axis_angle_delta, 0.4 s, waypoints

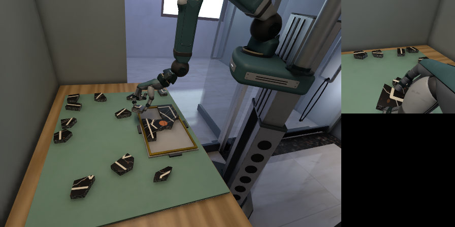R 498 248 95, 11 55 -83, 98 -20 -1, 22, tips 15 21 124, 15 70 125, 6 44 63. Base. Camera 261 866 515, 13 -82 -56, -97 -23 11

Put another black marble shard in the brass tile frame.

position: -13.8 5.2 -0.5; rotation: -0.21 0.06 0.98 17.5; gripper: 0.7; thumb: 0.1 1.1 -0.2; index: 0.1 -1.1 -0.2; middle: 0.0 0.0 0.0
base: 0.0 0.0 0.0
